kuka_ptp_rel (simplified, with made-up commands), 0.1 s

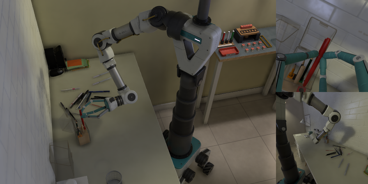R joints 40 55 -114 101 -48 -100 -128, 505 -360 196, 91 -41 -2, -41 -91 -6, 7, tips 0 -15 199, 7 5 198, -3 5 199. Torso joints 498. Base. Camera 1171 600 1554, -53 -44 -72, -64 76 0

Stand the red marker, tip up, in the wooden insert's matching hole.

PTP_REL {A1 -0.25, A2 -0.24, A3 0.05, A4 -0.67, A5 0.01, A6 0.15, A7 0.39}
GRIP(0.0)
